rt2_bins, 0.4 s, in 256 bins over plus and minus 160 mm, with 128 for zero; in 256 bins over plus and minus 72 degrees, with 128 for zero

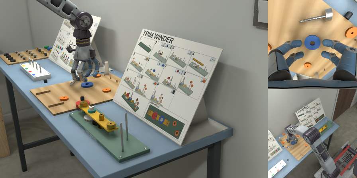R 325 -575 860, 1 0 -100, 50 -87 1, 50, tips 19 -33 132, 18 33 133, -18 33 132, -18 -33 132. Base. Camera -1006 -37 1335, 81 -47 -35, -51 -86 -4

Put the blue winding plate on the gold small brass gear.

0 128 128 107 128 128 128 152 128 128 128 128 128 128 128 128 128 128 128 128 128 128 128
